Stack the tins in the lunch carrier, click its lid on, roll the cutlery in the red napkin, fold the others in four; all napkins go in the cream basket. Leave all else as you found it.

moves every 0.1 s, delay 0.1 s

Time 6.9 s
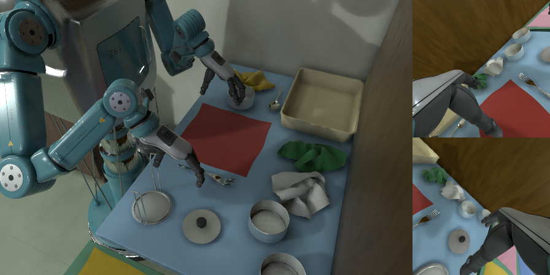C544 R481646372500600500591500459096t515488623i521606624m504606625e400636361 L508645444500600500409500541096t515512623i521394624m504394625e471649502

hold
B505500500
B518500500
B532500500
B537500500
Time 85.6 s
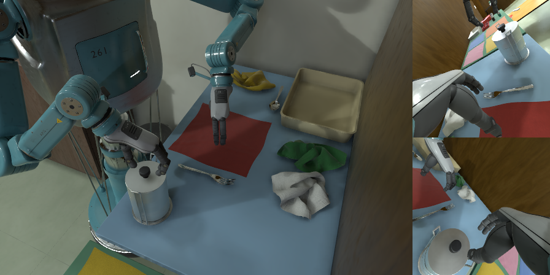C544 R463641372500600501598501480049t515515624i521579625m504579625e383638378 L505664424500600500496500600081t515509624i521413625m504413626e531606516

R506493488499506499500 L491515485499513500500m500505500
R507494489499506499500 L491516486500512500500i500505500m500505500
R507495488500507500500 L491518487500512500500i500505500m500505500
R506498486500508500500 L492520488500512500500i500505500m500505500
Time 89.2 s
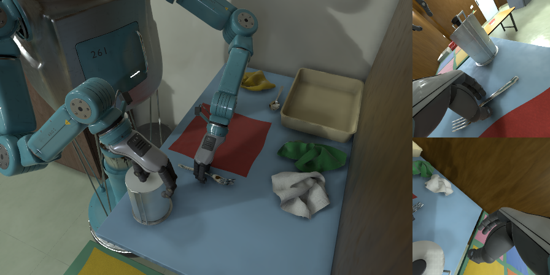C544 R470638357500600500587500451049t515515624i521579625m504579625e392634375 L496693410500600500540500591029t515475624i521432625m504431625e524616494

L500500501
Li501499500
L500500500
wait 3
Lt500495500i499505500m500505500
hold
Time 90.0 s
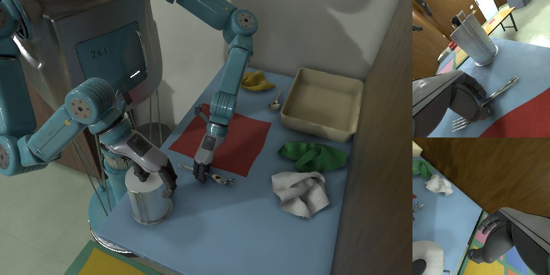C544 R470638357500600500587500451049t515515624i521579625m504579625e392634375 L496693410500600500540500592029t515475624i522431625m504431625e524616494

Li500505500m500505500
Lt500496500i500506500m500505500
Lt500496500i500505500m500505500
Li500506500m500505500
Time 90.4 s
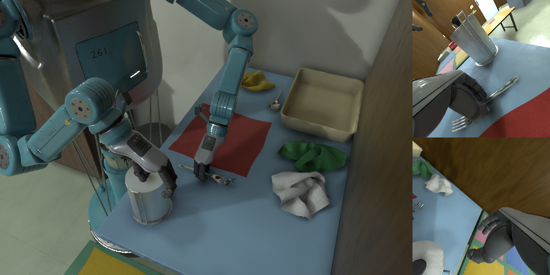C544 R470638357500600500587500451049t515515624i521579625m504579625e392634375 L496693410500600500540500591018t515470624i521437626m504437625e524616494

Lt500496500i500506500m500505500
Lt500496500i500506500m500505500
Lt499496500i500506500m500505500
Lt499496500i500506500m500505500
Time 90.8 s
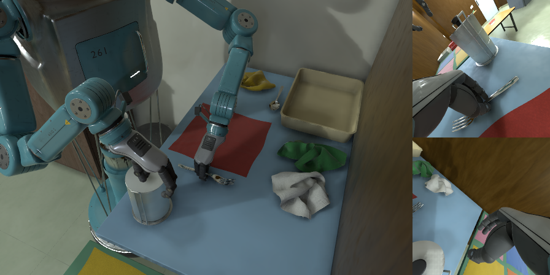C544 R470638357500600500587500451049t515515624i521579625m504579625e392634375 L496693410500600500540500591007t516465624i521444626m504443625e524616494

Lt499500500i500501499m500505500
Lt501492498i499506498m500502499
Lt502485495i499509496m500503498
Lt503479492i499512495m501504497
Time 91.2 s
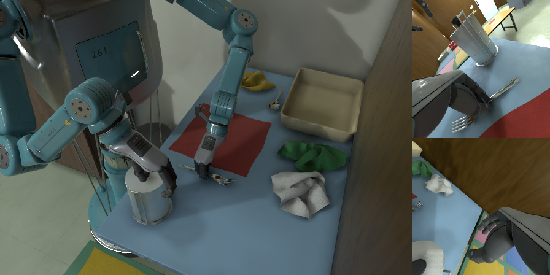C544 R470638357500600500587500451049t515515624i521579625m504579625e392634375 L496693410500600500540500591004t515466625i521446626m504447626e524616494

Lm501505497
Li499514495m501507497
Lt502481493i499514494
hold
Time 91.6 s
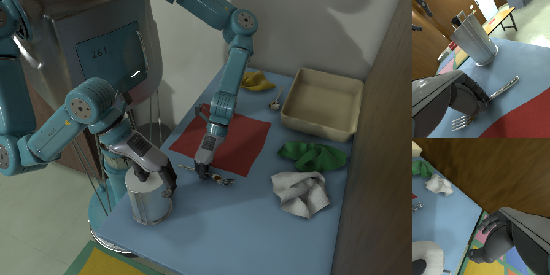C544 R470638357500600500587500451049t515515624i521579625m504579625e392634375 L496693410500600500540500592002t516463624i521446626m505446625e524616494

hold
L500499500
L500498500
L500495500
